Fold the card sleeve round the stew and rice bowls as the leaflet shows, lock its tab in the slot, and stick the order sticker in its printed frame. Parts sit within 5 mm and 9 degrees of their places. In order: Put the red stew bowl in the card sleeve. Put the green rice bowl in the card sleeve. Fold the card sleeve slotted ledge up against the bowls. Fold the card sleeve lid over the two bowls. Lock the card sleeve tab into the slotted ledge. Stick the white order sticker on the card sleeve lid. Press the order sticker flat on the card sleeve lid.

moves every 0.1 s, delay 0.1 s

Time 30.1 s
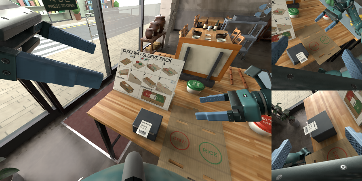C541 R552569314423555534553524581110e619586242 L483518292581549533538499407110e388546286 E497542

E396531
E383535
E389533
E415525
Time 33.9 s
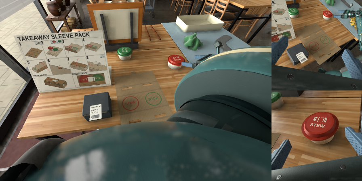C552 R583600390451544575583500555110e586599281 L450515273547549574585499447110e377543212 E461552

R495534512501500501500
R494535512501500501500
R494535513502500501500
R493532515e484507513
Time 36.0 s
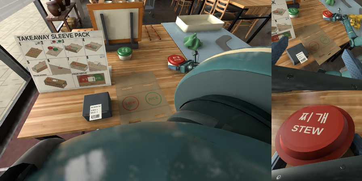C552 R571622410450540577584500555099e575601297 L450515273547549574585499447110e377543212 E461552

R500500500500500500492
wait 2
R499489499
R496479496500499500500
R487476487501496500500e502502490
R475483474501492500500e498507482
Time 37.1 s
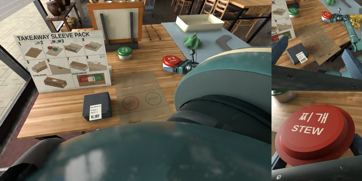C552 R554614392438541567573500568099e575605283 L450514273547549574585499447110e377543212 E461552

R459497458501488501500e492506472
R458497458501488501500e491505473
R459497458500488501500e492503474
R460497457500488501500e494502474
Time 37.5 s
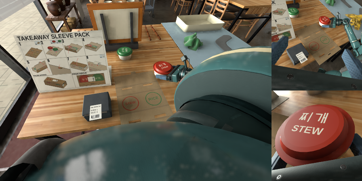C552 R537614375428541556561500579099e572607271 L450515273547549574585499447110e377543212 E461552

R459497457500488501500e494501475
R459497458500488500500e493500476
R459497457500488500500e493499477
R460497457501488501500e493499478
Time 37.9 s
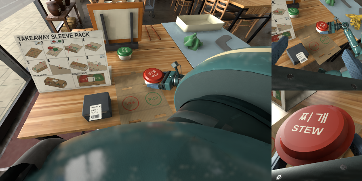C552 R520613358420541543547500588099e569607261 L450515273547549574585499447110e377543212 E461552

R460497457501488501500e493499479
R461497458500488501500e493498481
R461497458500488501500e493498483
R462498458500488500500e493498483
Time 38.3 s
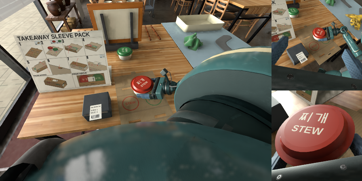C552 R504612340413541529531500595099e566606252 L450515273547549574585499447110e377543212 E461552

R468502465500490500500
R475507473500492501500
R486515485
R494519493
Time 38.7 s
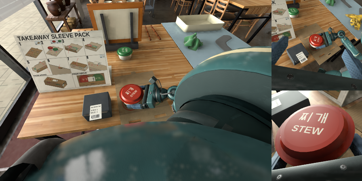C552 R493616329410540519521500598099e564606247 L450515273547549574585499447110e377543212 E461552

R500514498
hold
hold
R500499500
hold
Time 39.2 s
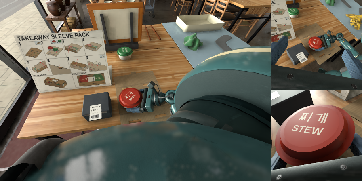C552 R493619328410540519521500598099e564605246 L450515273547549574585499447110e377543212 E461552

R499501502
R498504503
R498505503
R499505501
hold
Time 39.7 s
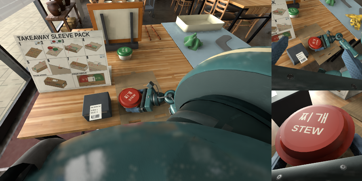C552 R492621329410540519521500598099e563606247 L450515273547549574585499447110e377543212 E461552

R501501500
hold
hold
R500499500500500500511
hold
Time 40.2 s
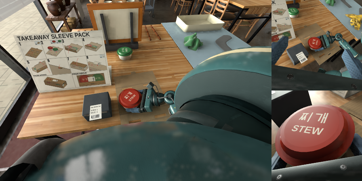C552 R492622329410540519521500598100e563606247 L450515273547549574585499447110e377543212 E461552

hold
hold
hold
hold
R512500497
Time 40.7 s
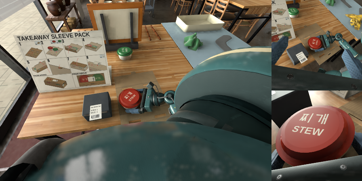C552 R492622329410540519521500598110e563606247 L450515273547549574585499447110e377543212 E461552

R523500495
R530499494e514491490
R530496494500499499500e514491491
R527485494499500496500
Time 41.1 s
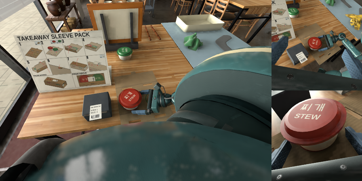C552 R503621327411541519520500598110e569602243 L450515273547549574585499447110e377543212 E461552

R521473498498500493500
R512463512498503493500
R503459526499506495500
R496460538500508498500e500514546
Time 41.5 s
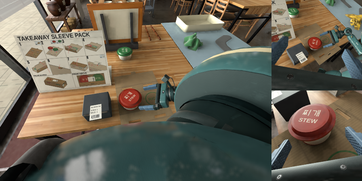C552 R509607331415549521525500597110e576602250 L450515273547549574585499447110e377543212 E461552

R492463545501510500500
R490469550501511501500
R490474553501512501500
R490480556501512501500
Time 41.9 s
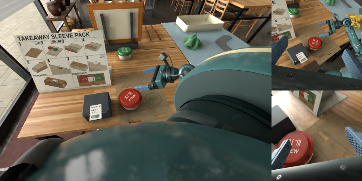C552 R505594351419548534539499592110e573607273 L450515273547549574585499447110e377543212 E461552

R490484557501512502500e480503548
R490489558501513502500e476501544
R489493559501513501500e476499540
R489498559501513501500e476497537
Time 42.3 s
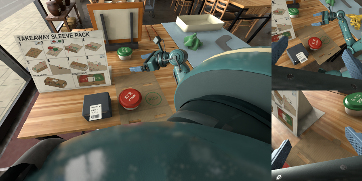C552 R501588375426546548554500584110e564607292 L450515273547549574585499447110e377543212 E461552

R490502559501513501500e474496533
R490508558501513501500
R490513556501513501500
R490521553500512501500
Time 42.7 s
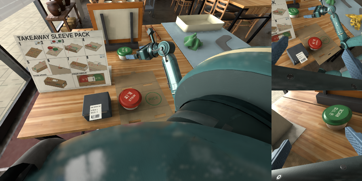C552 R498590397434545560567500574110e556605302 L450514273547549574585499447110e377543213 E461552

R491527548501511501500
R493527540501509500500
R494522529501507500500
R497513516500504500500
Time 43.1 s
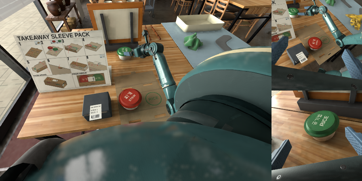C552 R494599417443543570578500563110e546602311 L450514273547549574585499447110e377543212 E461552

hold
hold
hold
hold
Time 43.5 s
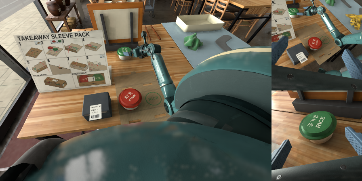C552 R494601418444544570578500562110e545602311 L450515273547549574585499447110e377543212 E461552

hold
R499501499
hold
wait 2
R497511504501500500500e494501498
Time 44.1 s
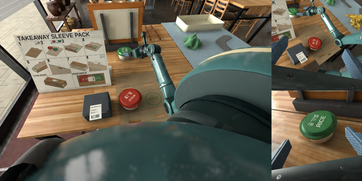C552 R494601418444544570578500562110e545602311 L450515273547549574585499447110e377543212 E461552

R494523508501500501500
R492532511501501501500
R492533513502501501500
R490532514
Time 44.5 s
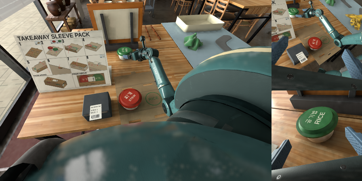C552 R491611421444542571579500562110e542602311 L450515273547549574585499447110e377543212 E461552

R490528515
R489519516501500500500
R487511517
R486504518
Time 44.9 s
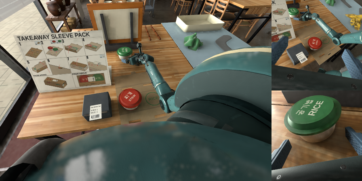C552 R487621428444540572579500562110e538598317 L450515273547549574585499447110e377543212 E461552

R485502518
R486500517
R487500516
R492500510
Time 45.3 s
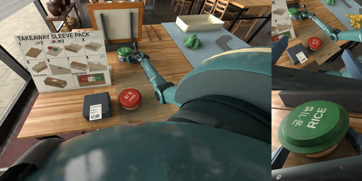C552 R481622434444540572579499562110e534593323 L450515273547549574585499447110e377543212 E461552

hold
R500500500
hold
R500500500500500500482
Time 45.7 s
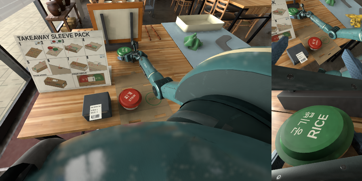C552 R479622437444541572579499562110e532590326 L450515273547549574585499447110e377543212 E461552

hold
hold
hold
hold
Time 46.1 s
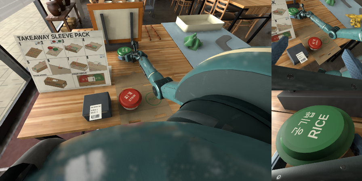C552 R480622437444541572579499562100e532590326 L450515273547549574585499447110e377543212 E461552

hold
R501489499500500500490
R502479496
R508476484500498501500e511515485
R515484468500495501500e520524474
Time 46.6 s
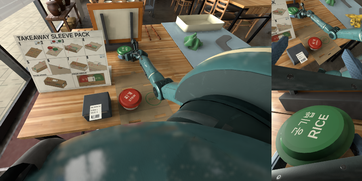C552 R480617436444541572579499562100e534593323 L450515273547549574585499447110e377543212 E461552

R520492456501493500500
R522496450501492500500
R523498448500492501500
R523497449500492501500e535516463
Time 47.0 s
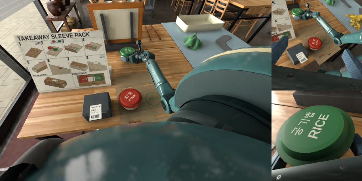C552 R488614417437541566572499569100e548604308 L450515273547549574584499446110e377543212 E461552

R523497449500492500500e534512462
R522498448500492500500e534508462
R523498448500492501500e535504461
R523497448501491501500e534501461
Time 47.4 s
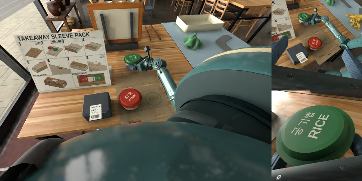C552 R498614396431541559565500576100e562608292 L450515273547549574584499446110e377543212 E461552

R524498448501491500500
R523498449500492500500
R523498448500492501500
R523498448500492501500
